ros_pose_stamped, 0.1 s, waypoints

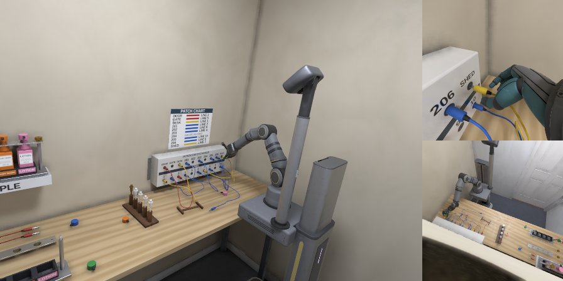R 620 -165 188, 67 0 -74, 2 -100 1, 16, tips 13 20 104, 13 59 105, 5 37 62. Base. Camera -523 1114 777, 69 -67 -26, -67 -74 11
pose: {position: {x: 0.6198, y: -0.1651, z: 0.1879}, orientation: {x: 0.933, y: 0.010, z: 0.360, w: 0.001}}
gripper: {position: 0.0156}
thumb: {thumb_x: 0.0128, thumb_y: 0.0198, thumb_z: 0.1040}
index: {index_x: 0.0130, index_y: 0.0591, index_z: 0.1051}
middle: {middle_x: 0.0052, middle_y: 0.0369, middle_z: 0.0616}
base: {forward: 0.0000, left: 0.0000, turn_left: 0.000}

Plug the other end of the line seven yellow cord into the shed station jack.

pose: {position: {x: 0.6158, y: -0.1646, z: 0.1872}, orientation: {x: 0.923, y: 0.000, z: 0.384, w: 0.002}}
gripper: {position: 0.0159}
thumb: {thumb_x: 0.0130, thumb_y: 0.0196, thumb_z: 0.1040}
index: {index_x: 0.0129, index_y: 0.0581, index_z: 0.1050}
middle: {middle_x: 0.0048, middle_y: 0.0373, middle_z: 0.0612}
